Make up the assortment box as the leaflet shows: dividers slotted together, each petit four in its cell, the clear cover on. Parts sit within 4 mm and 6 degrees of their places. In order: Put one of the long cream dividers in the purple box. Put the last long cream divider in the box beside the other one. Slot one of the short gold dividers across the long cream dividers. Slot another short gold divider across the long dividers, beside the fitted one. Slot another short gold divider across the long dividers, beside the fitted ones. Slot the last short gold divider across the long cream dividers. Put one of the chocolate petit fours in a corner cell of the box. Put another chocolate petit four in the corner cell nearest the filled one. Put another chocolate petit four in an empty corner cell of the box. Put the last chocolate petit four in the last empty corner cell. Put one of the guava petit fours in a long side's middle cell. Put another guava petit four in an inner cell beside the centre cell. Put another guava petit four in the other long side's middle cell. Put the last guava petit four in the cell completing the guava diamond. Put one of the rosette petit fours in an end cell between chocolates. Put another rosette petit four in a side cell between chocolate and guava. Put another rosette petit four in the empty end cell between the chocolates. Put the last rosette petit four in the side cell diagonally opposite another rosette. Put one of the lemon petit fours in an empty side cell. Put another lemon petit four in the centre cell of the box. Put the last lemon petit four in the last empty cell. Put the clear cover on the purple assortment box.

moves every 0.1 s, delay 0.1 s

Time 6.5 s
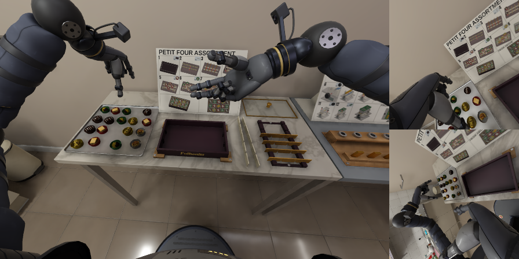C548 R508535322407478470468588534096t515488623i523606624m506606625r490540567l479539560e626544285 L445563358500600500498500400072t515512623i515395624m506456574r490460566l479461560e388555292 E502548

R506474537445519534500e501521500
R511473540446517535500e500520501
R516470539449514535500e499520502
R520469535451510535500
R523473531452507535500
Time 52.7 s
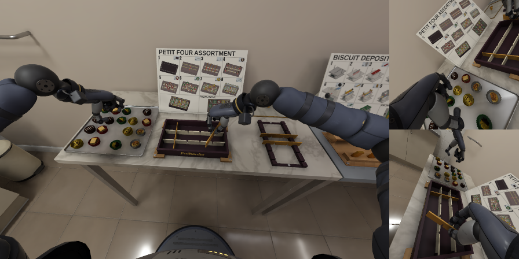C548 R519602340493600497409495541000t515540624i524553625m506553625r490542556l478542551e615564297 L425592347500600500453500412029t516484607i516423608m506456574r490460566l479461560e371562261 E502548

R457500508500480501500
R459500507500481502500
R462501507500483502500e463502521
R471505505500487501500e470503515
R483509503500492500500
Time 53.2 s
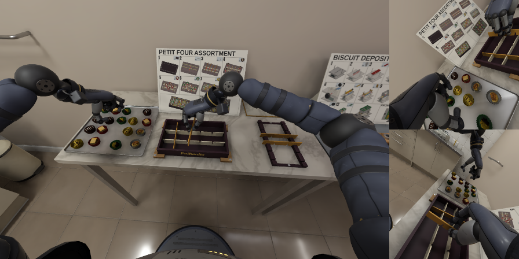C548 R498602344492600494401493510000t515540624i524553625m506553625r490542556l478542551e595566309 L426592347500600500453500412029t516484607i516423608m506456574r490460566l479461560e371562261 E502548

R493509501
hold
hold
hold
R500501499500498502500
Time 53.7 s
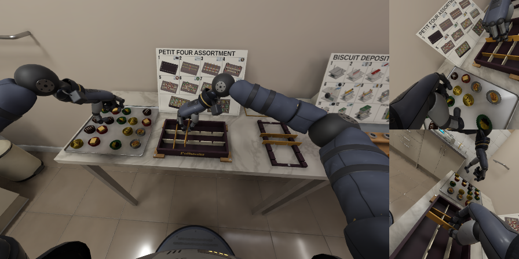C548 R496605344493600494401493508000t515540624i524553625m506553625r490542556l478542551e592567310 L425592347500600500453500412029t516484607i516423608m506456574r490460566l479461560e371562261 E502548

R501502498500497503500
R501504498
R500505499500499500500
R500505501
R500504502
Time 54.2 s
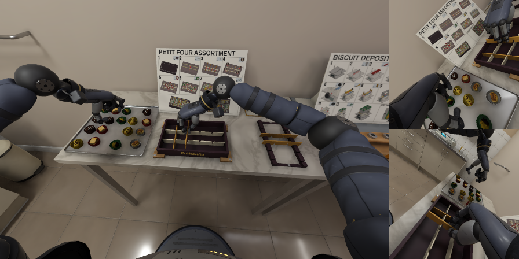C548 R496607343491599493400491504000t515540624i524553625m506553625r490542556l478542551e593570309 L425592347500600500453500412029t516484607i516423608m506456574r490460566l479461560e371562261 E502548

R500504501504500500500
R500505499507500500500
R501506498506500500500
R501507499
R500508499500500500500
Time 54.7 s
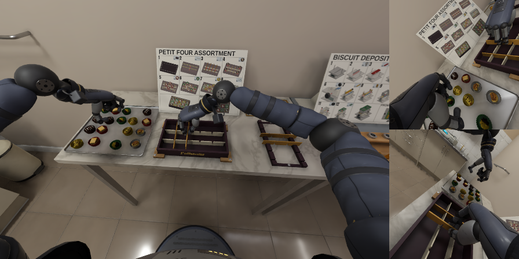C548 R496610344491600501401491503000t515540624i524553625m506553625r490542556l478542551e594571308 L425592347500600500453500412029t516484607i516423608m506456574r490460566l479461560e371562261 E502548

R499509500
R499509500
R500509500
R501508499t501514495r500501499l500500499
R500506499
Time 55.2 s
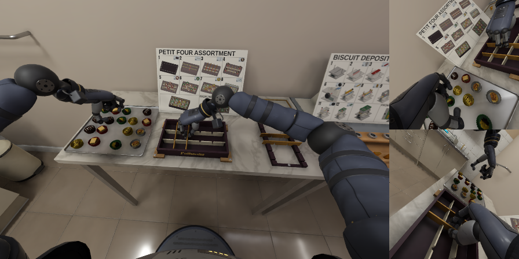C548 R496614344491600500400491504000t515540624i524553625m506553625r490542556l478542551e594573308 L425592347500600500453500412029t516484607i516423608m506456574r490460566l479461560e371562261 E502548

R500504500
R500503500
hold
hold
Rt501511496i498494498m500495498
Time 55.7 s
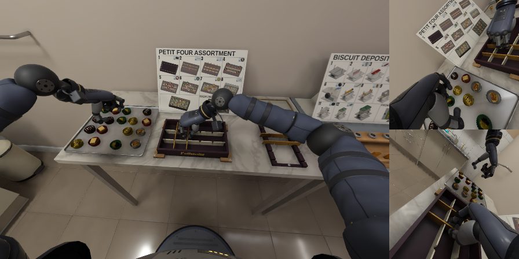C548 R496616344491600500400491504000t515539624i524552625m506553625r490543556l478542551e594574307 L425592347500600500453500412029t516484607i516423608m506456574r490460566l479461560e371562261 E502548

Rt500504499i499498499m500498499
Rt500499500i500501500m500501500
Rt500498500i500502500m500502500
Rt500497500i500503500m500503500
Rt500496500i500504500m500504500
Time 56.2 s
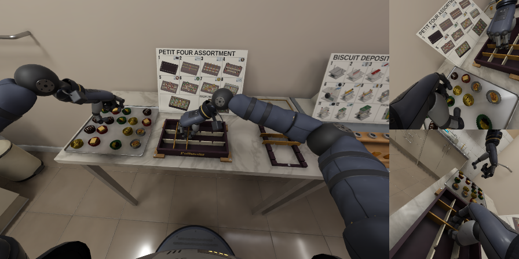C548 R496616343491600500400491504003t515537624i523555625m506555625r490543556l478542551e594574307 L425592347500600500453500412029t516484607i516423608m506456574r490460566l479461560e371562261 E502548

Rt500495500i500506500m500506500r500499504l501499504
Rt500497500l500499503
Rr500498506l501498505
Rr500499503l500499503
R500499500l500500503
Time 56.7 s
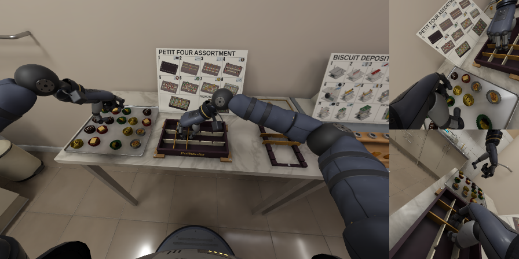C548 R496616343491600500400491504013t515533624i523561625m506561625r490541562l478539556e594574307 L425592347500600500453500412029t516484607i516423608m506456574r490460566l479461560e371562261 E502548

R500492500r500500502l500500503
R501483500l501500502
R507473499500503500500r500500502e508484500
R515469498500507499500r500500502l501500501e516479497
R527478497500512499500r500500502e527483489
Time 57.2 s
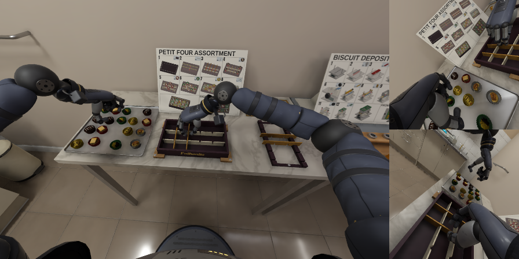C548 R499606343491600501401491508013t515533624i523561625m506561625r490541564l479539559e598568307 L426592347500600500453500412029t516484607i516423608m506456574r490460566l479461560e371562261 E502548

R536492497500517499500e534490482
R541499497500519499500
R542500496499519499500
R541500496499519499500
R540501496499519499500
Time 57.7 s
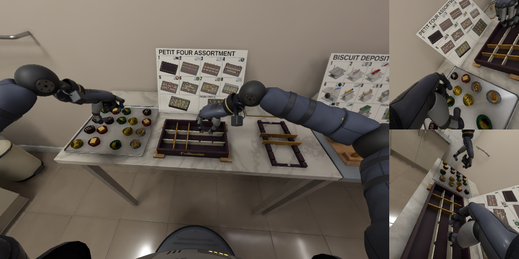C548 R520604342493600503409493541014t515533624i523561625m506561625r490541565l479539559e616565296 L425592347500600500453500412029t516484607i516423608m506456574r490460566l479461560e371562261 E502548

R540500496499519499500
R541500497499518499500
R541500497499518499500e523492472
R541500496499519499500
R541500496499519499500
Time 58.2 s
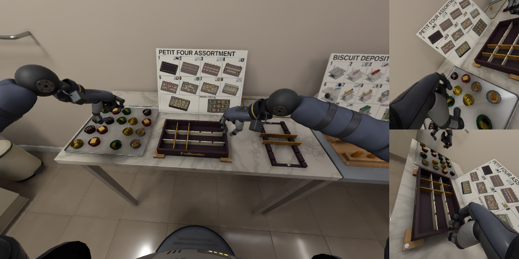C548 R542604340496600503428495570014t515533624i523561625m506561625r490541565l479539559e630562280 L425592347500600500453500412029t516484607i516423608m506456574r490460566l479461560e371562261 E502548

R541501496499519499500
R541500497499519499500
R541500497499519499500
R540500497499518499500
R540500497499518499500
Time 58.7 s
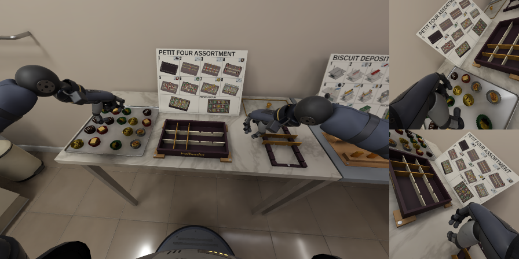C548 R564604339498600503457497590014t515533624i523561625m506561625r490541565l479539559e638560265 L425592347500600500453500412029t516484607i516423608m506456574r490460566l479461560e371562261 E502548

R541500497499519499500
R541500497498519499500
R541500497498519499500
R540501497499519499500
R538505497499517500500
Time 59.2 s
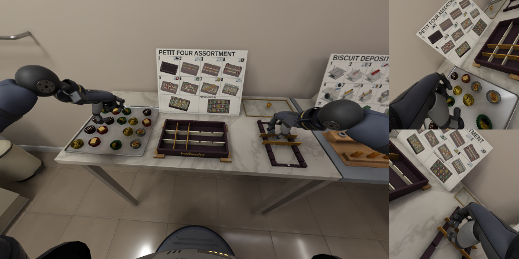C548 R586605338500600501490499600014t515533624i523561625m506561625r490541565l479539559e642558252 L425592347500600500453500412029t516484607i516423608m506456574r490460566l479461560e371562261 E502548

R533509497499515500500
R521514498499510500500
R508516499
R501510500
R500504500
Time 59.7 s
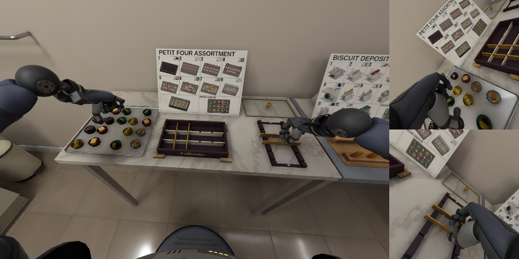C548 R595611337499600500505500600014t515533624i523561625m506561625r490541565l479539559e643558248 L425592347500600500453500412029t516484607i516423608m506456574r490460566l479461560e371562261 E502548

R500500500
hold
R500500500
R499505501
R499510501501500499500
R500512502
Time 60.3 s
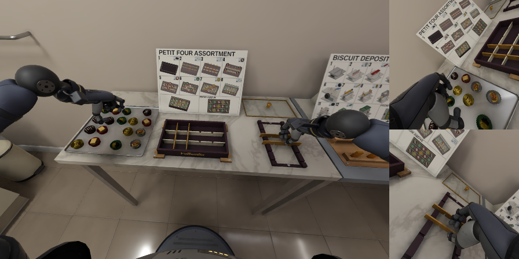C548 R595612337500600500505500600014t515533624i523561625m506561625r490541565l479539559e643558248 L425592347500600500453500412029t516484607i516423608m506456574r490460566l479461560e371562261 E502548

R500511501
R500507501
hold
hold
hold
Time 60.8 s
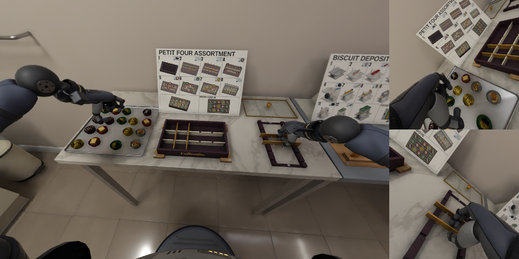C548 R595616338500600501505499600014t515533624i523561625m506561625r490541565l479539559e643559249 L425592347500600500453500412029t516484607i516423608m506456574r490460566l479461560e371562261 E502548

Rt500504500i500495500m500496500
hold
Rt500504500i500495500m500496500
Rt500503500i500495500m500496500
Rt500503500i500495500m500496500
Rt500503500i500495499m500496500
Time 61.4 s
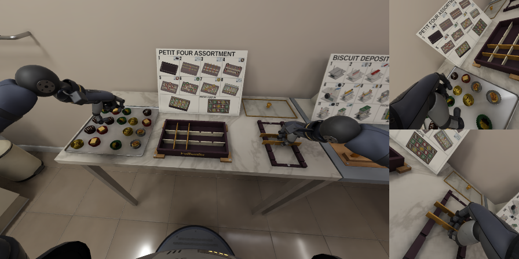C548 R595616338500600501505499600002t515537624i524554626m506555625r490541565l479539559e643559249 L425592347500600500453500412029t516484607i516423608m506456574r490460566l479461560e371562261 E502548

Rt500501500i500498499m500501500
Rt501507498i499496499m500498499r500500499l500500499
Rt502514495i498494497m499495497r500500497l500500497
Rt502516493i497491496m499493496
Rt502515494r500500497l501500497
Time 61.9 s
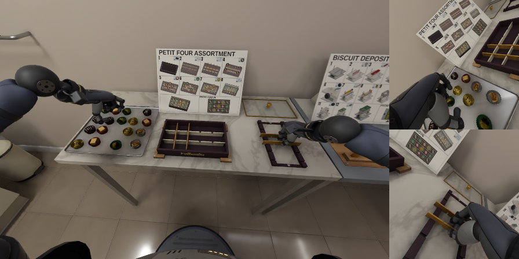C548 R595616338500600501505499600000t515540624i524553625m506553624r490541563l479539557e643559249 L425592347500600500453500412029t516484607i516423608m506456574r490460566l479461560e371562261 E502548

Rt502515494i498490497m500493497r500500497
Rl501501498
Rr500501497l500501498
R500494500
R500485500r500501497l500500498
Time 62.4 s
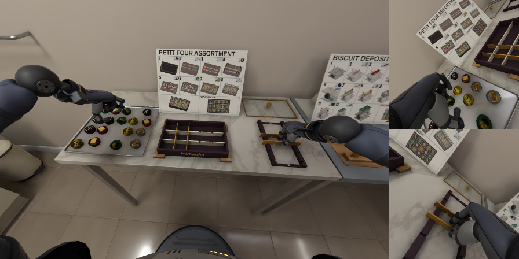C548 R595615338500600501505499600000t515539624i524552626m506553625r490541559l479541554e643559249 L425592347500600500453500412029t516484607i516423608m506456574r490460566l479461560e371562261 E502548

R496474500500498500500
R488464500500494500500m499494497r500501498l500501498
R478469501500489500500
R469484503500484501500e498498515
R464497503501481501500e497499516
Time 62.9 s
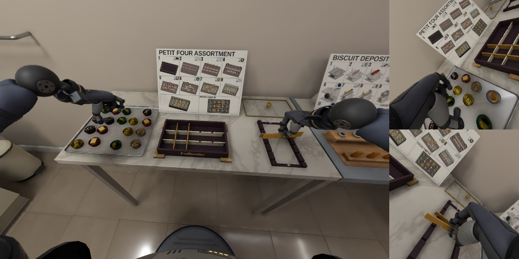C548 R587602338500600501490499599000t515539624i524552626m506553625r490542556l478541551e642557253 L425592347500600500453500412029t516484607i516423608m506456574r490460566l479461560e371562261 E502548

R463500503501480501500
R463500503500480501500
R462500503500481502500
R462500503501481502500
R463500503501480502500
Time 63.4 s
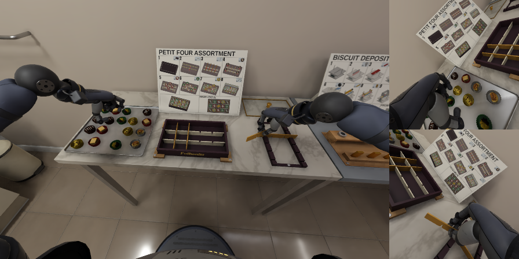C548 R567602340497600501455498589000t515539624i524552626m506553625r490542556l478541551e639559264 L425592347500600500453500412029t516484607i516423608m506456574r490460566l479461560e371562261 E502548

R463500503500480502500
R463500503500481502500
R462500503500481501500
R462500503500480501500e485501528
R462500503500480502500
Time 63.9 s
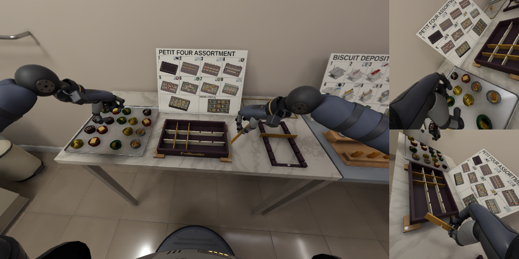C548 R548602341495600500429497570000t515539624i524552626m506553625r490542556l478541551e633561275 L425592347500600500453500412029t516484607i516423608m506456574r490460566l479461560e371562261 E502548

R463500503500481502500
R463500503500481502500
R463500503500480501500
R462500503500480501500
R462500503500480501500
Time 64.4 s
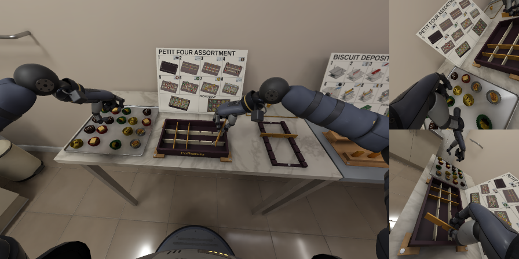C548 R526601342493600497407495536000t515539624i524552626m506553625r490542556l478541551e618564293 L425591347500600500453500412029t516484607i516423608m506456574r490460566l479461560e371562261 E502548

R463500503500481502500
R465500503499482502500
R473503502499486501500
R483508501500491500500e482503511
R492510501500496500500e491502505
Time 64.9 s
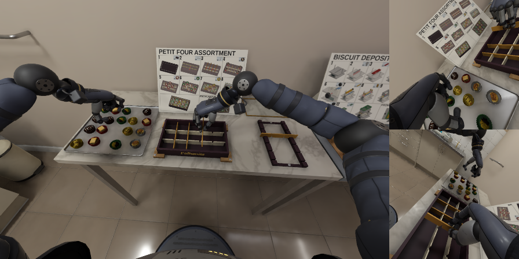C548 R511603343493600494401493509000t515539624i524552626m506553625r490542556l478541551e604567304 L426592347500600500453500412029t516484607i516423608m506456574r490460566l479461560e371562261 E502548

R497505500
hold
hold
Rt501515495i497490496r499501499
R501500500500500502500
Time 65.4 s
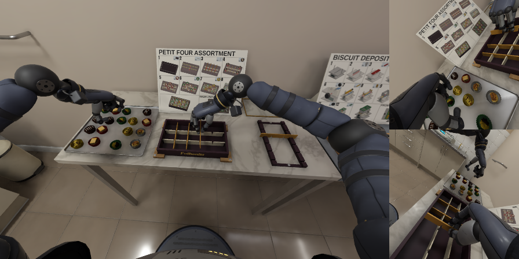C548 R509605343493600493401493508000t515539624i524551626m506553625r490542556l478541551e603568304 L425592347500600500453500412029t516484607i516423608m506456574r490460566l479461560e371562261 E502548

R501501500499502505500
R501503499499502506500
R501506499
R501506501
R500504503
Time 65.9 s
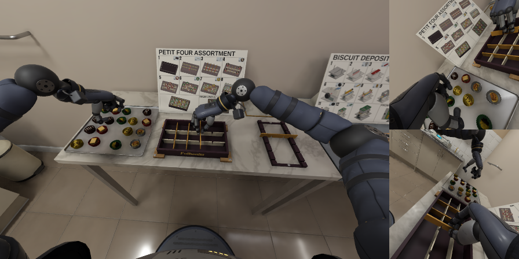C548 R510606343486599493401487509000t514539624i524551626m506553625r489543556l478542551e605570303 L425592347500600500453500412029t516484607i516423608m506456574r490460566l479461560e371562261 E502548

R500503502502501500500
R500504500505501499500
R500506499506500499500
R500507498
R500508499
